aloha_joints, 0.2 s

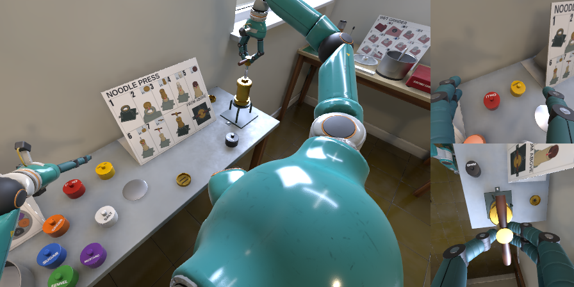R joints 93 86 -60 71 97 -107 10, 484 -496 304, 6 -1 -100, 100 -2 6, 15, tips 0 -15 144, 12 16 146, -12 17 146. L joints 38 63 -12 117 -118 63 -73, 552 246 198, 71 -38 -60, -47 -88 0, 126, tips 0 75 145, 12 -74 147, -12 -74 147. Torso joints 477. Base. Camera -2 208 691, 46 -51 -73, -71 -71 5
[0.668, 1.100, -0.209, 2.046, -2.065, 1.101, -1.281, 1.00, 0.000, 0.075, 0.145, 0.012, -0.074, 0.147, -0.012, -0.074, 0.147, 1.624, 1.505, -1.050, 1.245, 1.686, -1.859, 0.169, 0.12, 0.000, -0.015, 0.144, 0.012, 0.016, 0.146, -0.012, 0.017, 0.146, 0.477, 0.000, 0.000, 0.000]

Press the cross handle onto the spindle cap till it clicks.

[0.668, 1.101, -0.209, 2.047, -2.065, 1.101, -1.281, 1.00, 0.000, 0.075, 0.145, 0.012, -0.074, 0.147, -0.012, -0.074, 0.147, 1.614, 1.507, -1.049, 1.256, 1.689, -1.848, 0.175, 0.00, 0.000, 0.013, 0.129, 0.012, -0.008, 0.134, -0.012, -0.009, 0.133, 0.477, 0.000, 0.000, 0.000]
